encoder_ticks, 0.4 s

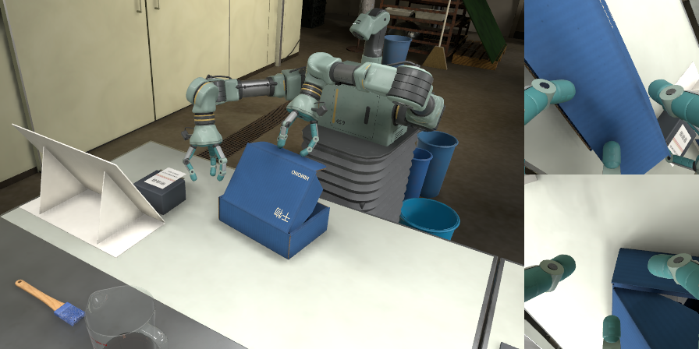R joints 86 40 -68 86 -128 110 41, 596 -205 136, 19 26 -95, -85 52 -3, 72, tips 0 -44 146, 38 22 146, -39 22 147. L joints 119 11 -90 117 -133 112 70, 459 -19 242, 57 0 -82, 82 1 57, 73, tips 0 44 147, 38 -22 146, -39 -22 147. Torso joints 260. Base. Camera 1439 616 803, -70 -52 -49, -61 79 4
3027,2500,1270,3025,597,3299,2511,72,0,-44,146,38,22,146,-39,22,147,3398,2174,1025,3376,537,3326,2840,73,0,44,147,38,-22,146,-39,-22,147,260,0,0,2048

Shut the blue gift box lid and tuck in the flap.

3109,2214,1079,2675,567,3306,2170,72,0,-43,146,38,22,146,-38,22,147,3398,2172,1024,3376,536,3326,2841,72,0,44,146,38,-22,146,-38,-22,147,260,0,0,2048
